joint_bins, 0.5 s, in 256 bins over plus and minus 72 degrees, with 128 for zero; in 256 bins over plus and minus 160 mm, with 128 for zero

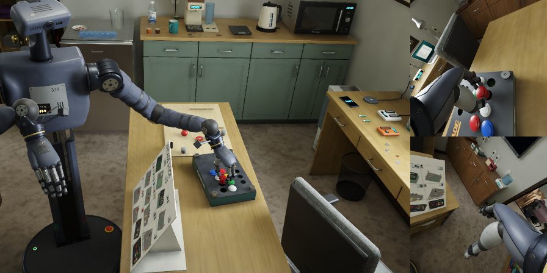R joints 85 29 -70 116 59 -93 65, 499 -34 352, 0 0 -100, 97 26 0, 96, tips 15 -12 123, 21 106 124, 4 106 125, -13 107 122, -28 104 102. L joints -16 39 39 97 41 -67 2, 384 619 93, 0 0 -100, -89 -46 0, 28, tips 15 -25 124, 24 -68 125, 7 -67 125, -10 -43 56, -22 -42 51. Torso joints 770. Base. Camera 1470 -32 1130, -74 38 -55, 41 91 7

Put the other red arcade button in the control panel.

128 128 128 128 128 128 128 255 128 128 128 128 128 128 128 128 128 128 128 128 128 128 128 128 126 126 125 126 133 127 34 128 128 128 128 128 128 128 128 128 128 128 128 128 128 128 128 128 128 128
